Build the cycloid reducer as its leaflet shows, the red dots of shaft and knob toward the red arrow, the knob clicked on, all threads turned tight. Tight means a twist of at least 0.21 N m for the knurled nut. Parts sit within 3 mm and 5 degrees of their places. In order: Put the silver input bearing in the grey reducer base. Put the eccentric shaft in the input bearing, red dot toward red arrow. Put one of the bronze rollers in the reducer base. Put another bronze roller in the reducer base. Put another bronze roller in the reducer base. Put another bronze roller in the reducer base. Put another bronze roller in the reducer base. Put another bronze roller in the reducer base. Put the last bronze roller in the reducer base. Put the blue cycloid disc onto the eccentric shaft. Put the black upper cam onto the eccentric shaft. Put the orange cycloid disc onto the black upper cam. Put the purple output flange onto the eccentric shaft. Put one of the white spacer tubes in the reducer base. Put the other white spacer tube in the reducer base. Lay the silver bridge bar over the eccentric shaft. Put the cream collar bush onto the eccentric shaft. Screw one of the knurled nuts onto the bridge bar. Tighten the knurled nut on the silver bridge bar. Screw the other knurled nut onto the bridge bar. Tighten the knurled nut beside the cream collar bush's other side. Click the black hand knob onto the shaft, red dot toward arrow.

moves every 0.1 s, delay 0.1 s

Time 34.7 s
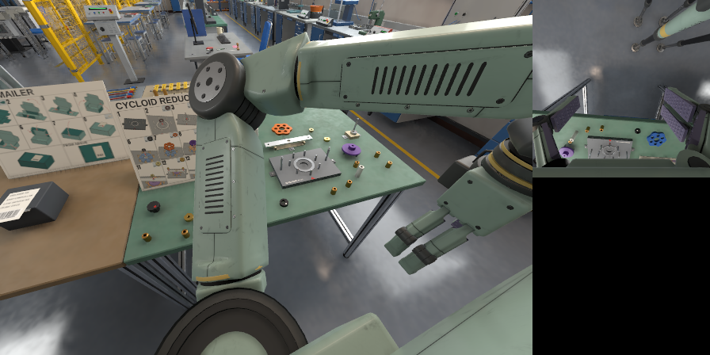C546 R561568277500600500407500463120e484530318

hold
R499496502501501499500
R497490505502502497500
R494481510504503494500
R491471515506504491500
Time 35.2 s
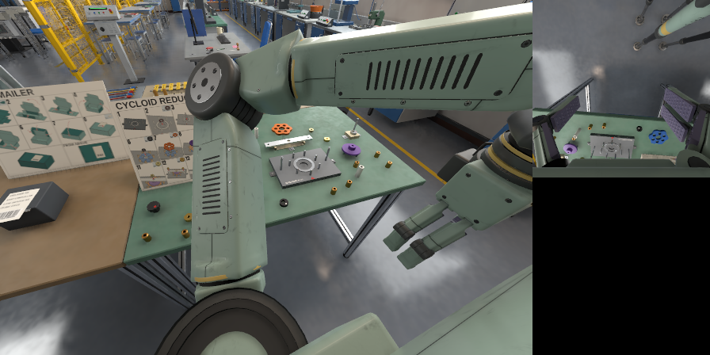C546 R560565279503600502406504465120e482530318

R488461521507506487500
R487454526507507482500
R485452530506508479500
R484451532504508477500e460521498
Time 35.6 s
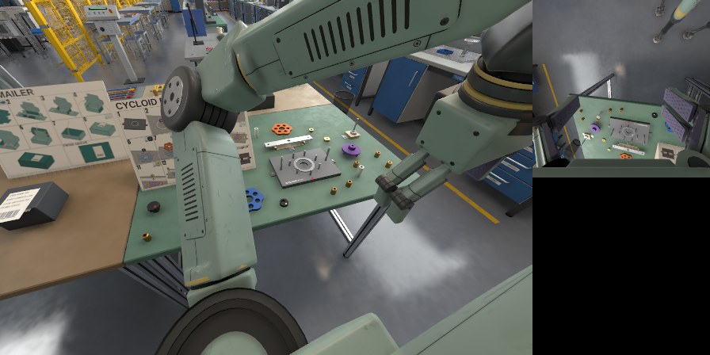C546 R555547289527596510407529476120e471533318

R485453534500507476500e463526499
R485453535498507473500e479539508
R485455538495508471500e492548514
R486457541491509470500e498550514
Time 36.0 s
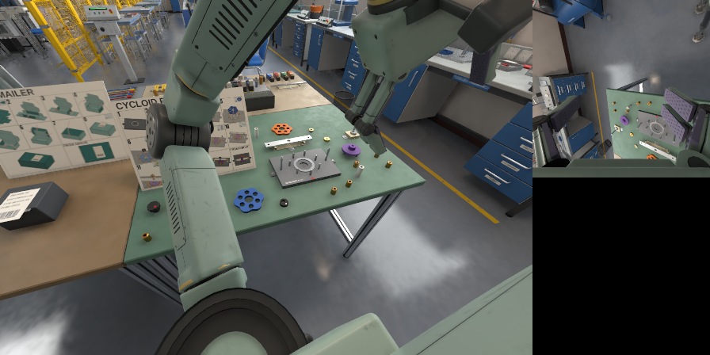C546 R548526304563578505423563485120e457546320

R486459543488510468500e504551513
R486462545485511467500e511549512
R486465548483514467500e521548512
R486469549481517468500e532542512
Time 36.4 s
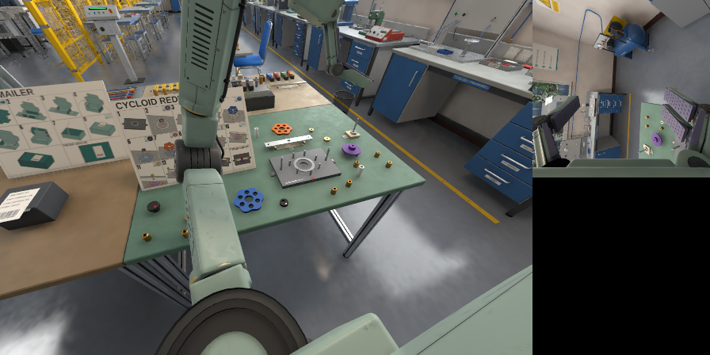C546 R541507323590538480458588480120e459568325

R485474549480520467500
R485479548480522467500
R485485545480524468500
R485489542481525468500
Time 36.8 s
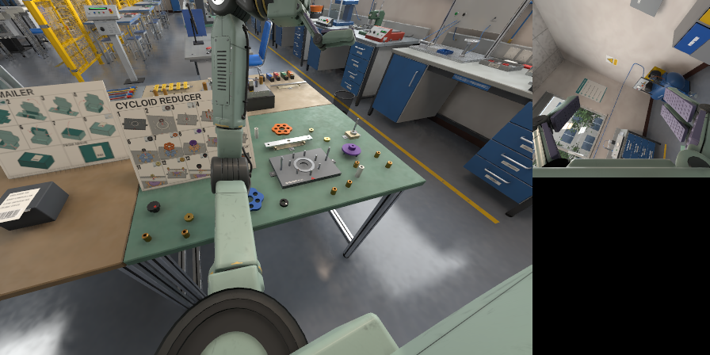C546 R533497344584484448493591460120e474584330

R486494540482526468500
R486498538482527467500
R486502534484527468500
R486506533485529467500
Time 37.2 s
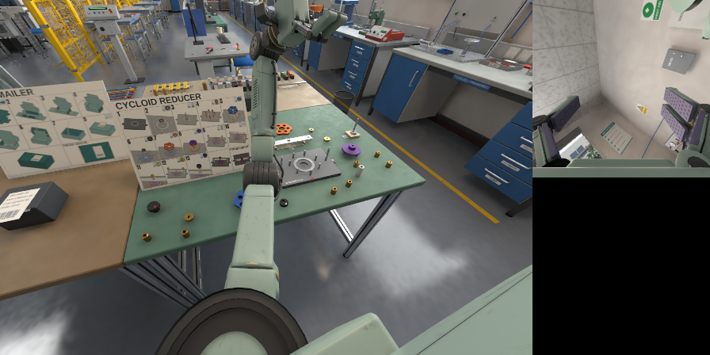C546 R526495362540436434513575435120e495589331

R486510530486529467500
R486515528487529467500
R486520526489529466500
R486524525491529465500
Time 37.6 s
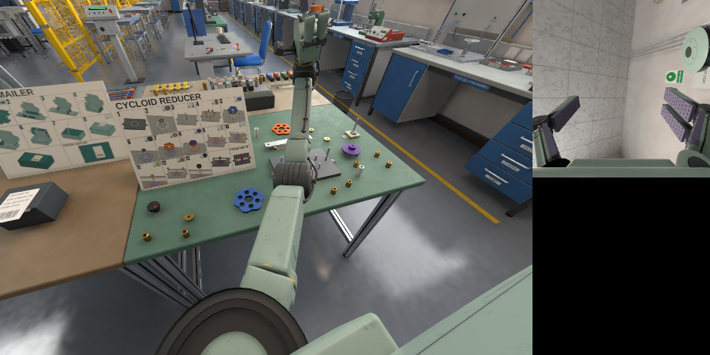C546 R518500375477419445513553416120e515586327

R488528524494529464500
R488532523497528463500
R489535521499526462500
R490537519501524461500
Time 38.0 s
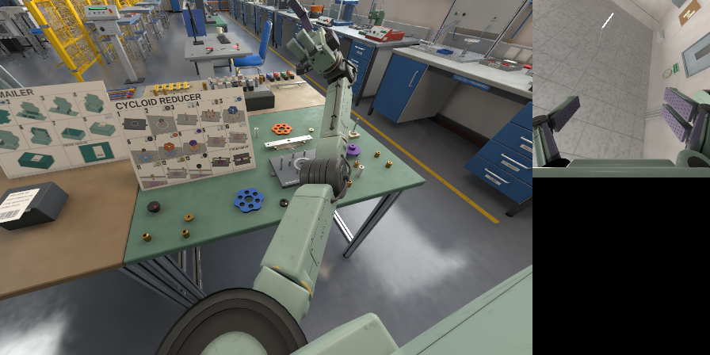C546 R513512384427439469503542409120e532578322

R491539517504521460500
R493542517507518457500
R495544516508514456500
R497546515509511456500
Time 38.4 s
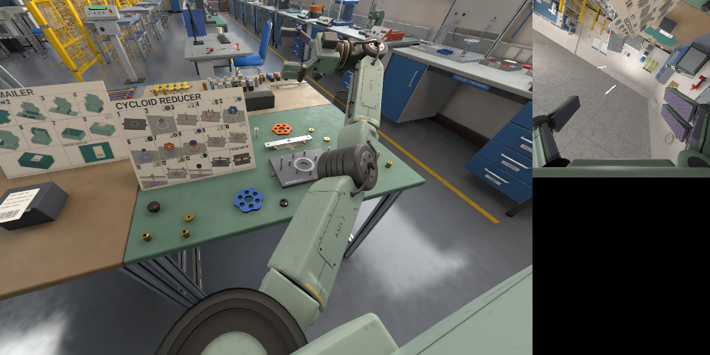C546 R508532393400501498503547412120e540566316

R499549514509506456500
R500550513508500456500
R500550512507496456500
R500550511506492456500
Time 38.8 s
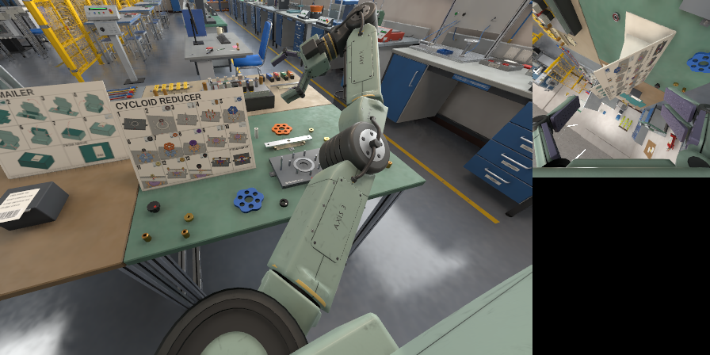C546 R507554400422562507531548418120e538555315

R502547510504489457500
R502544509503488460500
R502537507502488466500
R502530506501489472500
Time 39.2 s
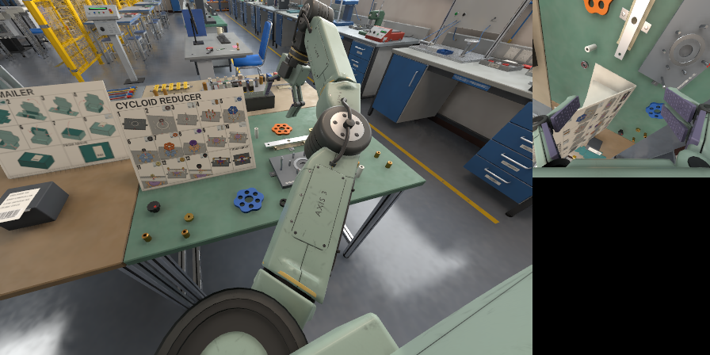C546 R508574404471596502567522429120e530549318

R501522505500491479500
R500515503500494486500
R501509501500497492500
R500503500500499497500
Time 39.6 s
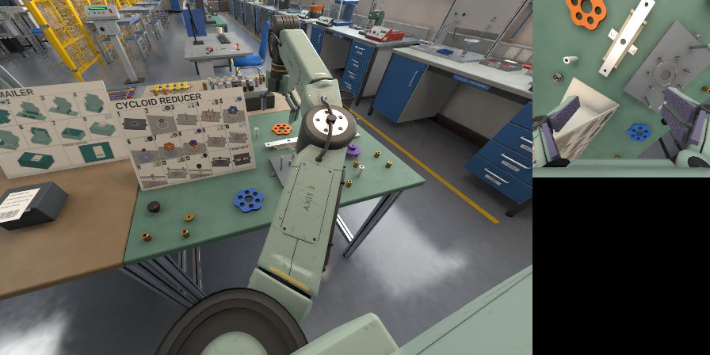C546 R509582405497600500578502437120e525549320

hold
R499500500
hold
hold
hold
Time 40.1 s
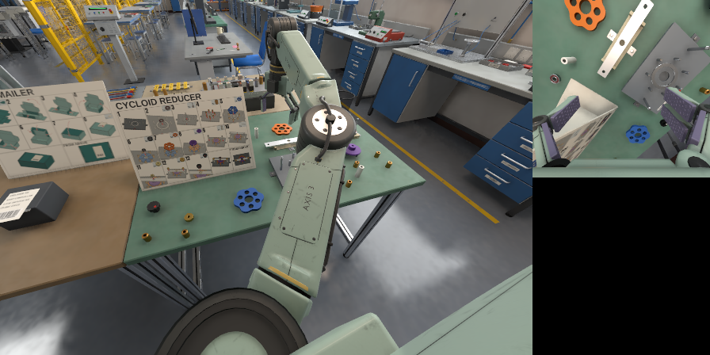C546 R509583405500600500578500438120e525549321

R499500499 B501499500
R498500498 B501498500
B501498500
R499500498 B501497500
R498500497 B502497500
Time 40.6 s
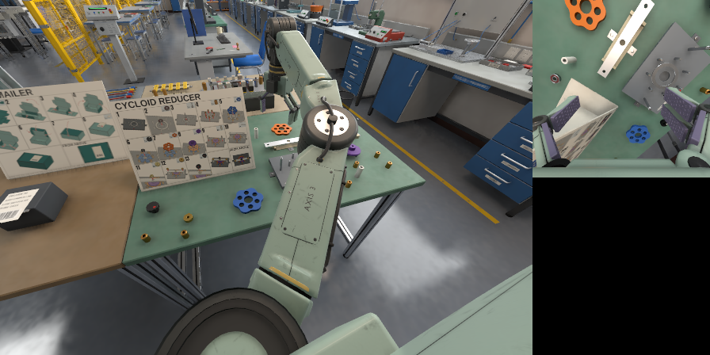C546 R508583405500600500578500438120e525550320

R497500497 B502496500
R497500497 B502496500
R497500495 B502495500
R496500495 B503495500
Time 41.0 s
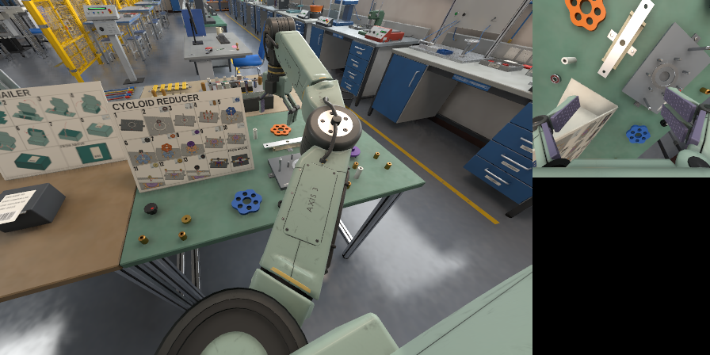C546 R507583403500600500578500438120e527550319

R496501496 B503495500
R495500495 B503494500
R495500494 B504493500
R496500494 B504493500
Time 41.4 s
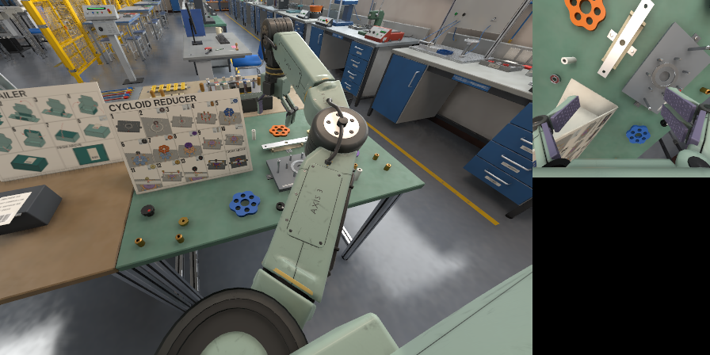C546 R505583401500600500578500438120e529550318

R495501494 B504493500
R494499493 B504492500
R494499492 B504491500
R493501492 B505491500
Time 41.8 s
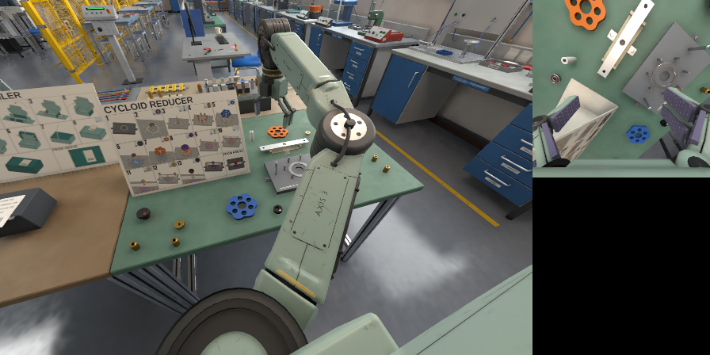C546 R503583398500600500578500438120e532550317

R493500492 B505491500
R493500492 B505491500
R493500491 B505490500
R492500491 B506489500
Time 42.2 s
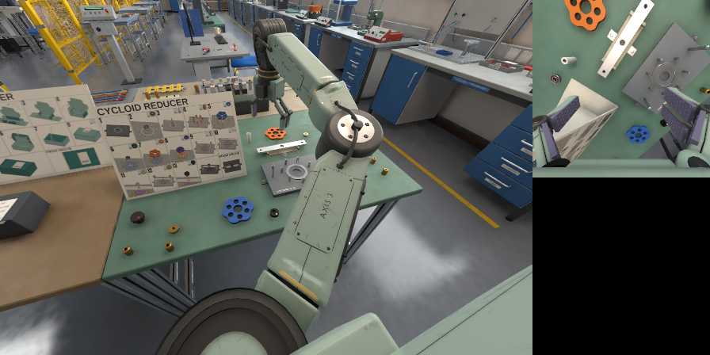C546 R500583395500600500578500438120e534550316

R492500491 B506489500
R492500491 B506489500
R491500489 B506488500
R491500489 B506488500
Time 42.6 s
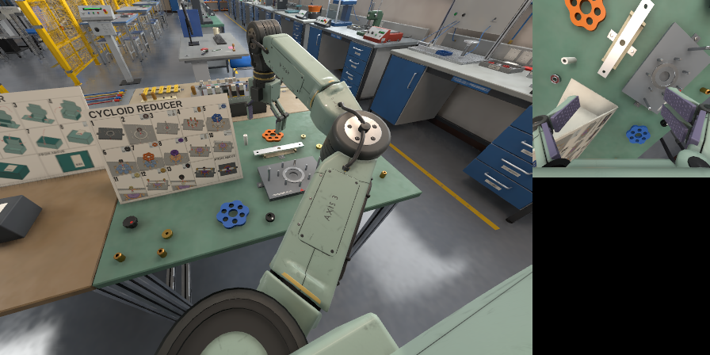C546 R496583391500600500578500438120e537549314

R492500490 B506488500
R491500489 B507487500
R491500489 B507487500
R491500489 B507487500
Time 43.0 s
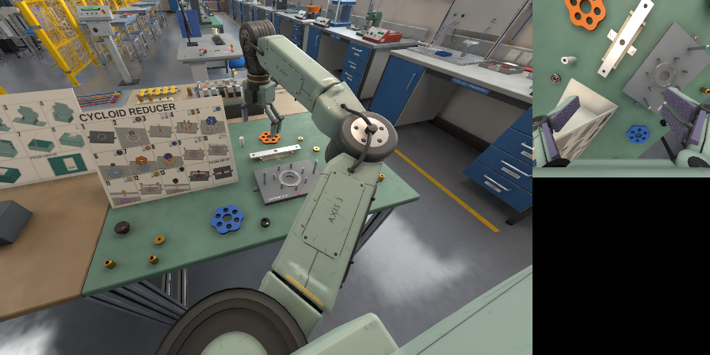C546 R492583386500600500578500438120e539549313

R490500488 B507487500
R490500488 B507487500
R490500488 B508486500
R490500488 B508486500
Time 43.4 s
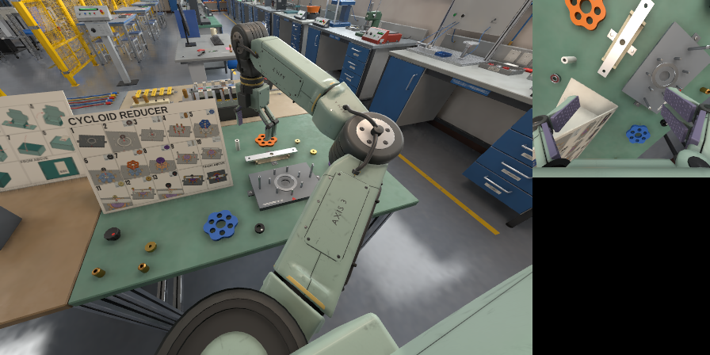C546 R488583381500600500578500438120e541549312

R490500488 B507486500
R489500488 B507486500
R489499487 B508485500
R489500488 B508485500
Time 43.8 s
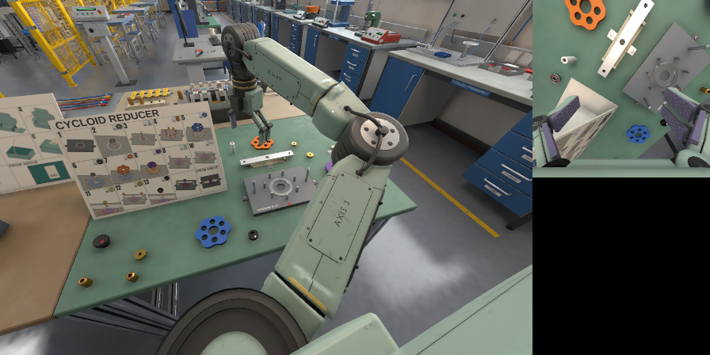C546 R483583375500600500578500438120e541549311

R489500488 B508485500
R489500487 B508485500
R489500487 B508485500
R489500487 B508485500
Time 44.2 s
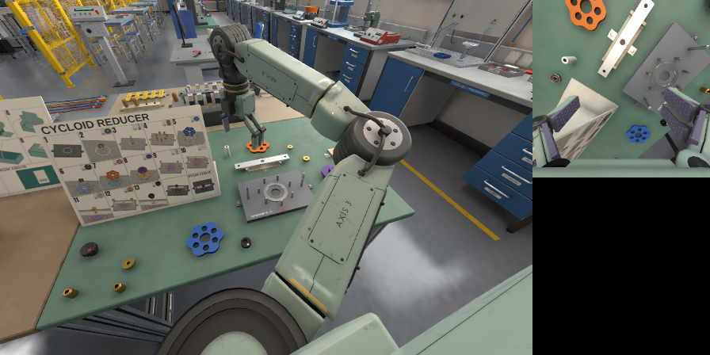C546 R478583370500600500578500438120e542548310

R489500486 B508485500
R489500487 B508485500
R489500487 B508485500
R489500487 B508484500
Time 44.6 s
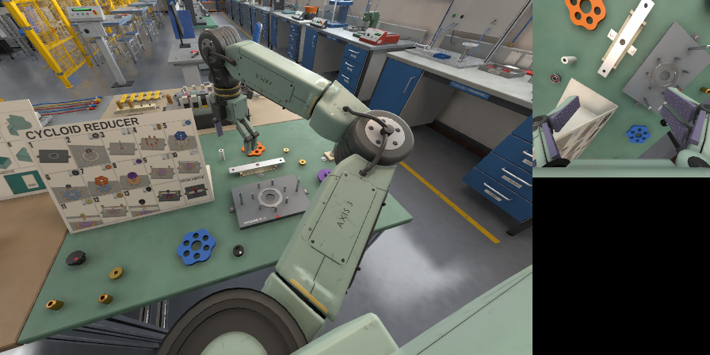C546 R473583364500600500578500438120e542547310

R489500487 B508484500
R489500487 B508485500
R488500486 B508485500
R488500486 B509485500
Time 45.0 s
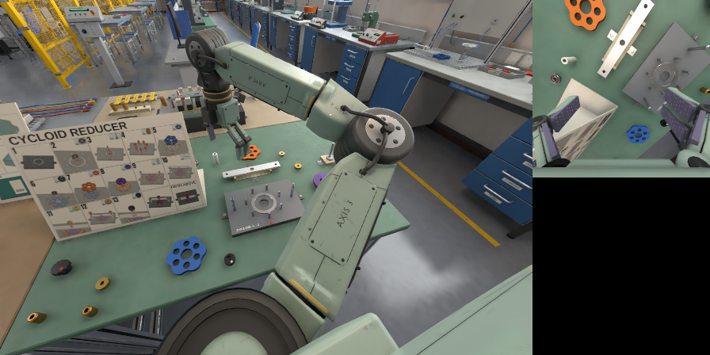C546 R468583358500600500578500438120e541546310

R489500487 B509484500
R489500488 B508485500
R489499487 B508485500
R490500487 B508485500
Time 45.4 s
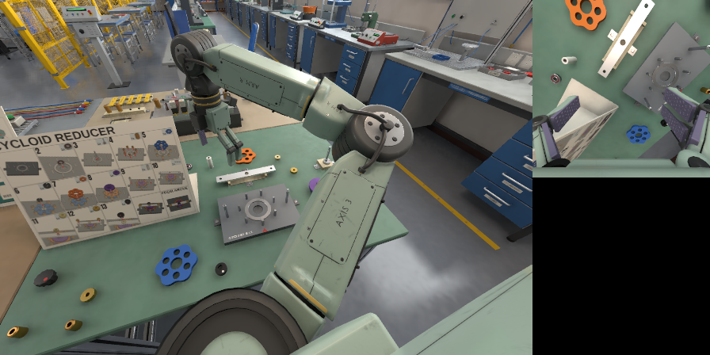C546 R463583352500600500578500438120e540545310

R489500487 B507485500
R489500488 B507486500
R489500487 B508486500
R490500488e496501503 B508486500
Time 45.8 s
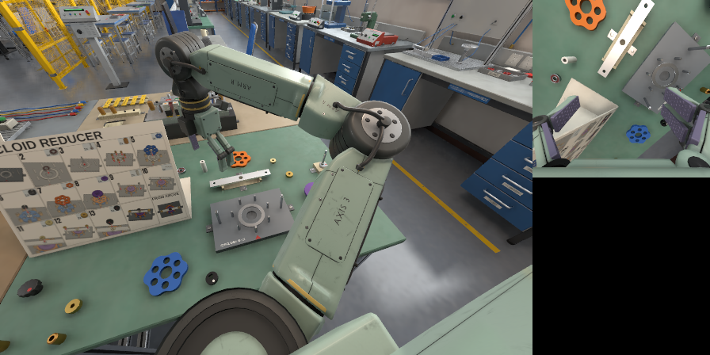C546 R459583347500600500578500438120e539543311

R490500489 B507486500
R490500488 B507486500
R490500488 B507486500
R490500488 B507487500
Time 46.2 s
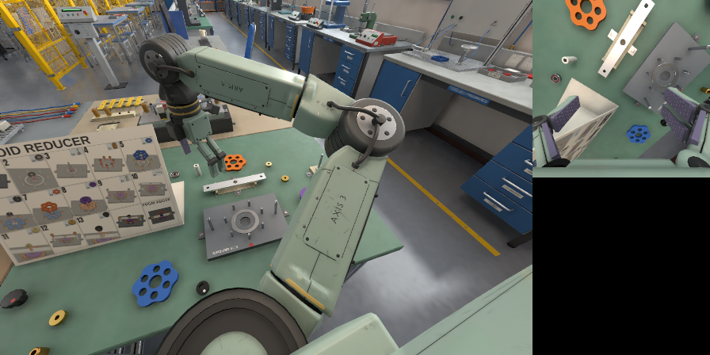C546 R454583341500600500578500438120e537543312

R491500489 B507487500
R491500489 B507487500
R491500489 B507488500
R492500490 B506488500
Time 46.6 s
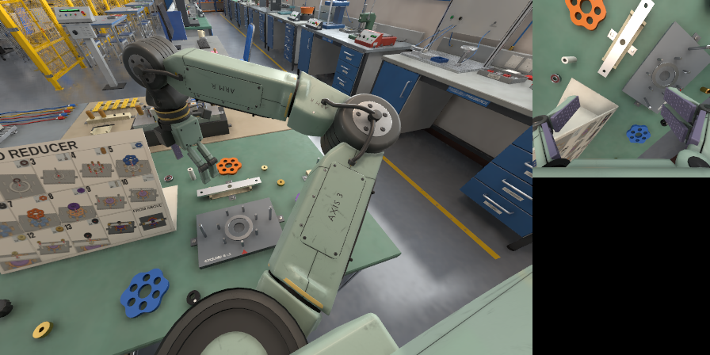C546 R450583336500600500578500438120e535542312

R491500490 B506488500
R492500490 B506489500
R492500491 B506490500
R492500491 B506489500
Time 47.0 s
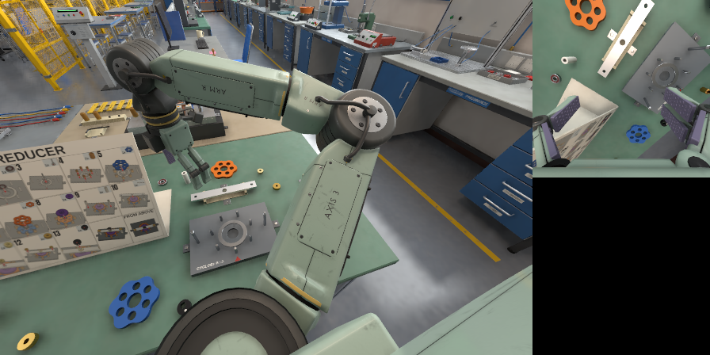C546 R446583332500600500578500438120e532540313

R493500491 B505489500
R493500491 B505490500
R493499492 B505491500
R493500493 B505491500
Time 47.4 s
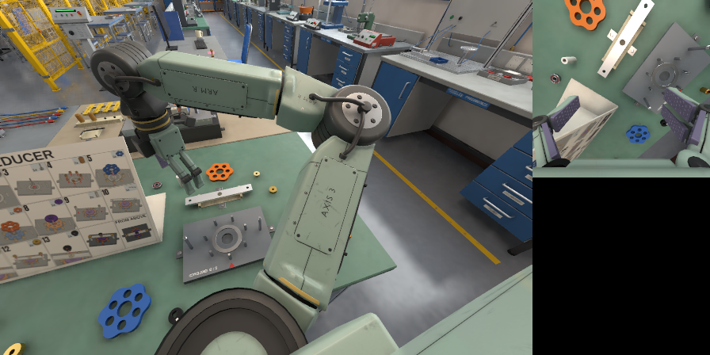C546 R442583328500600500578500438120e530539313

R494500493 B505491500
R494500493 B504492500
R494500493 B504493500
R495500493 B504493500
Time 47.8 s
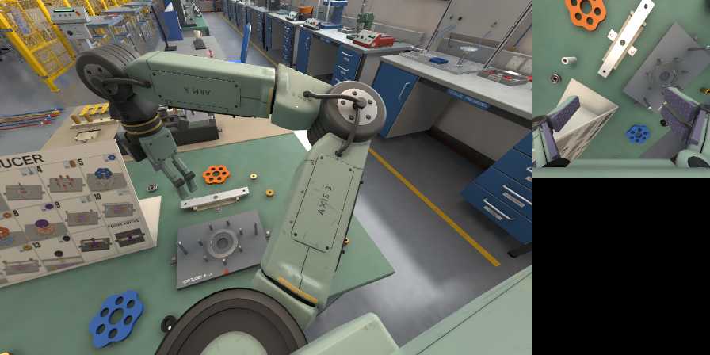C546 R440583324500600500578500438120e528537314

R496500494 B504493500
R495500495e496502503 B503493500
R495500495 B503494500
R496500495 B503495500
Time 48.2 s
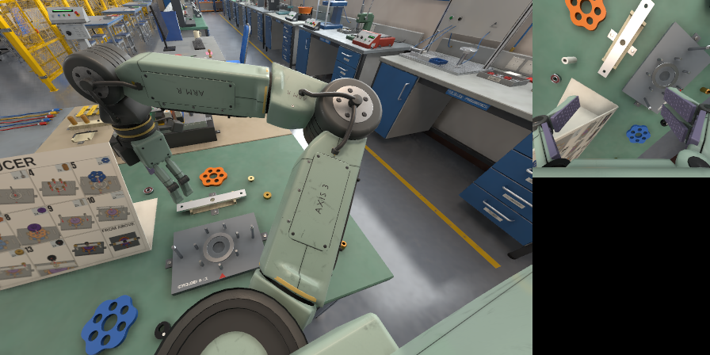C546 R437583322500600500578500438120e526537314

R497500496 B503495500
R497500496 B502496500
R497500497 B502496500
R497500497 B502496500
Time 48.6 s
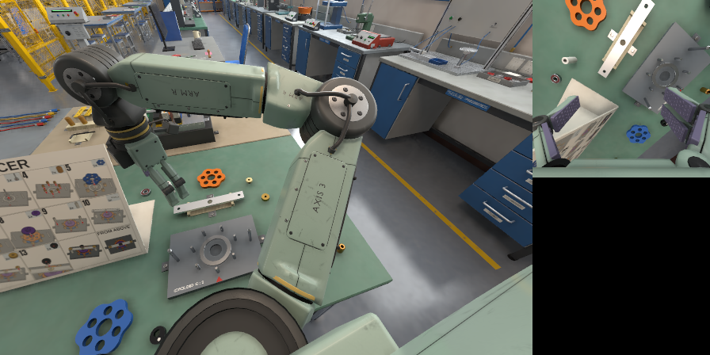C546 R436583320500600500578500438120e525537315

R498500498
R499500498 B501498500
R498500498
R499500499 B501498500
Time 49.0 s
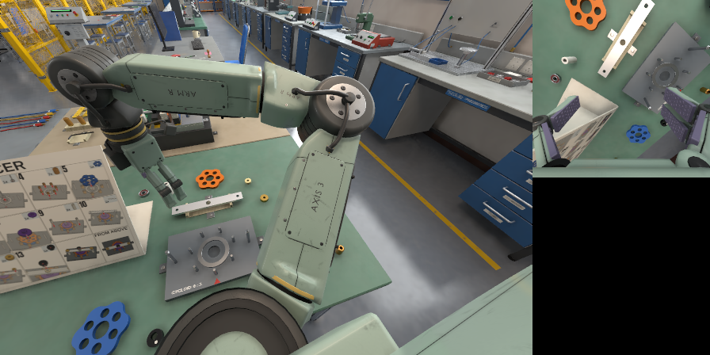C546 R435583319500600500578500438120e524536315

hold
hold
hold
R499500502500500500460
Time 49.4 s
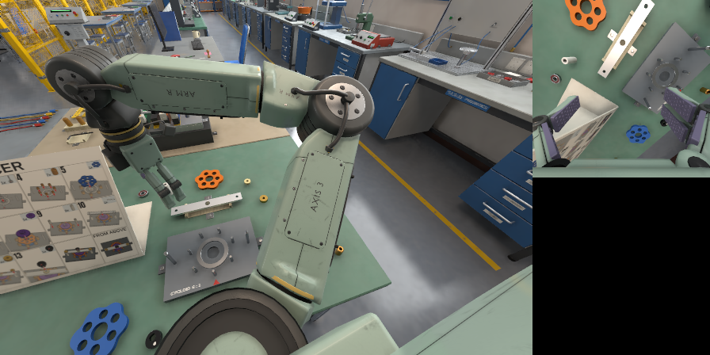C546 R435583319500600500578500438120e524536315

R498503511500500500460
R495506523500498500460
R492510536500491500460
R489512546500484500460
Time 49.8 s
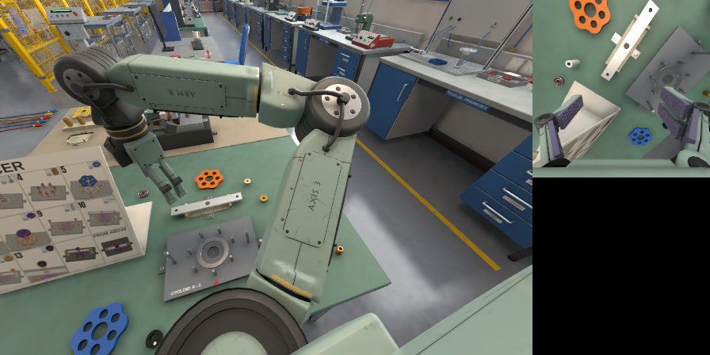C546 R434584324500600500579500439109e522537316

R485514549500476500460
R479515548501469500460
R469516539501464500467
R460517528501461501500
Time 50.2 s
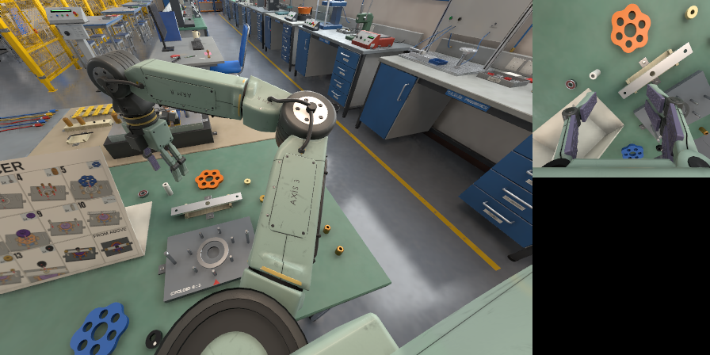C546 R427590344500600499595499470073e513546323

R452517514501462501500
R448516503502463501500
R447517496502467501500
R451521493501474501500
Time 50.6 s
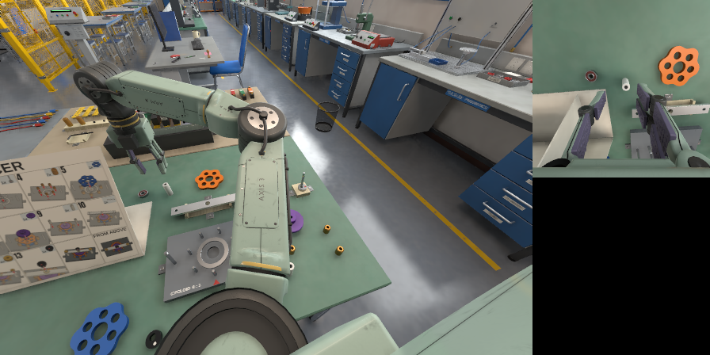C546 R407598352500600499596500527049e492553328

R462529494501483500500
R476535496501492500500
R489530498501497501500
R497521499
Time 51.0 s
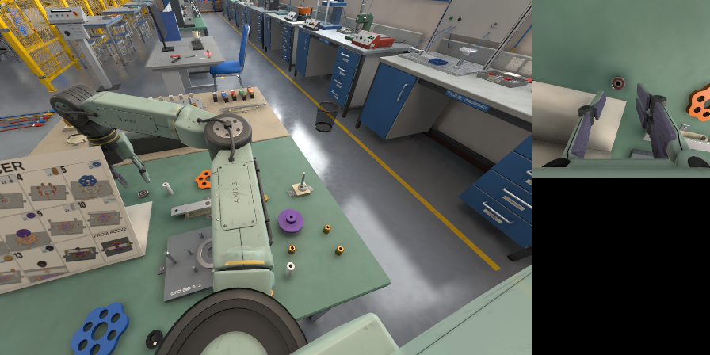C546 R391610350501600500586499551049e477559329

R499511500
Re501506501
hold
hold
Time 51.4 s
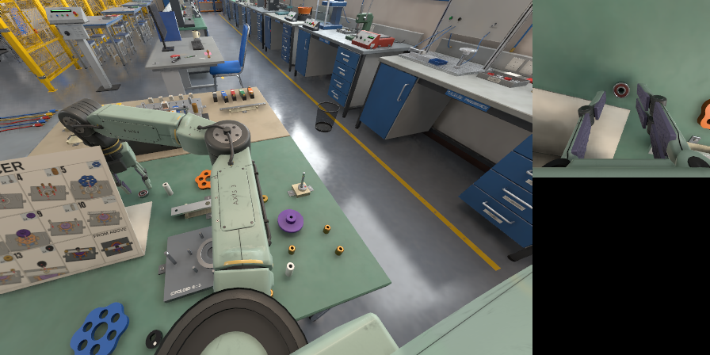C546 R390616350500600500585500552049e477563330

R500507500
R500515500
R500516500
R500513500
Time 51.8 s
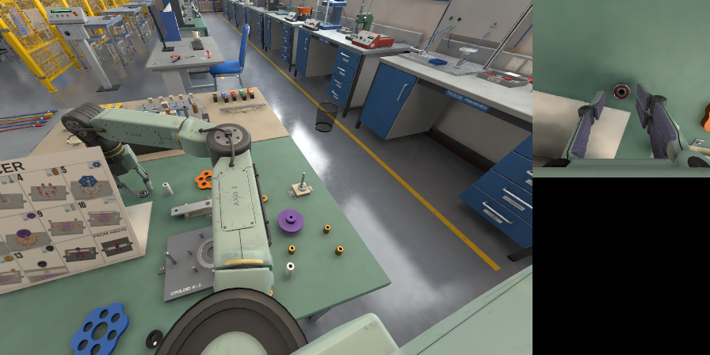C546 R390618350500600500585500552049e478565330

R500507500
hold
hold
R500500500499500500471
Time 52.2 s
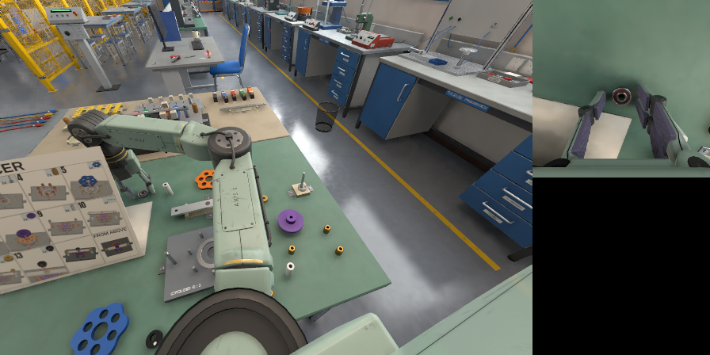C546 R390623350500600500585500552049e478566330

hold
hold
hold
hold
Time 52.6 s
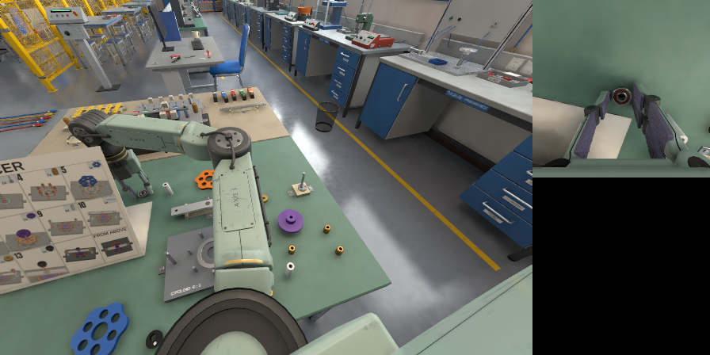C546 R390623350500600499585500552033e478567330

hold
hold
hold
hold
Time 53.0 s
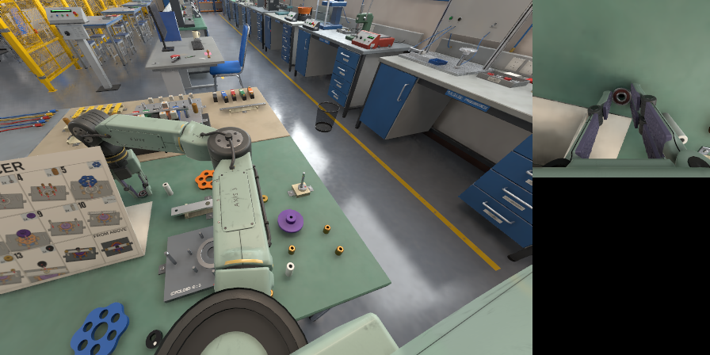C546 R390623350500600499585500552030e478567330

hold
R501489500
R504477502
R511467506
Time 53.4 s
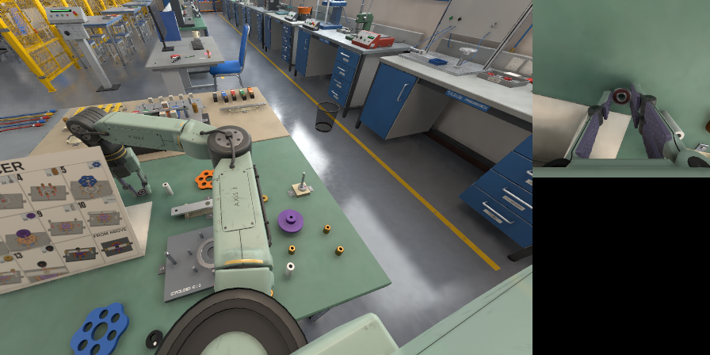C546 R390619350500600500585500552029e478566330

R519463510
R529466515500500500500
R538471518
R543476513
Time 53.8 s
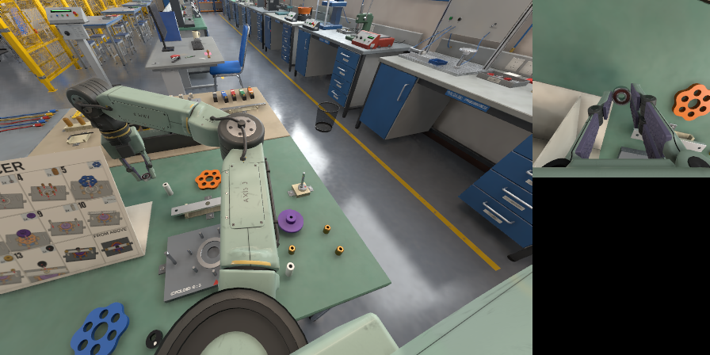C546 R401604355500600500585500552029e484558330

R546478505
R545479493
R544480485
R540485480
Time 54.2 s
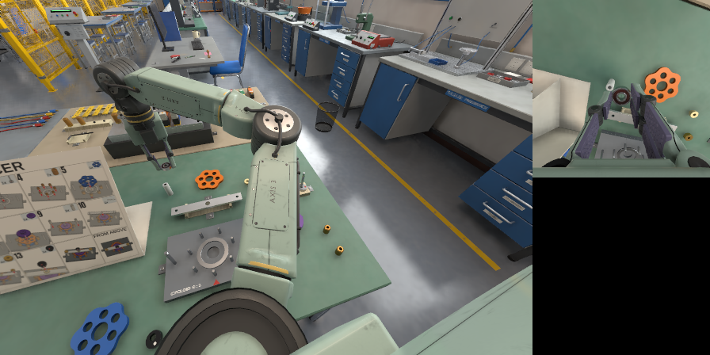C546 R420594355499600500585500552029e502553328

R532493480e533493490
R521503486e524490490
R509511493e511495495
R503509497
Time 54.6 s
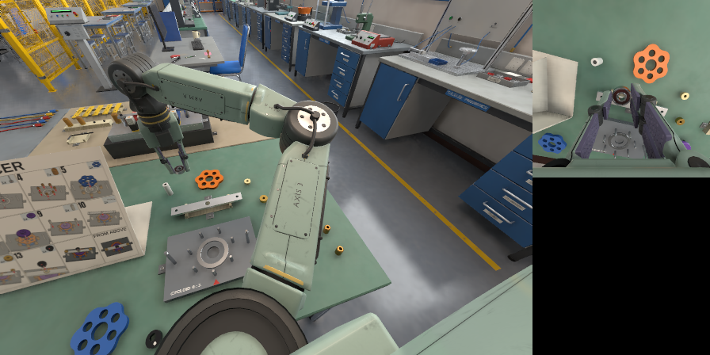C546 R433593349500600500585500552029e517549323

hold
hold
hold
B499500500
B493501500
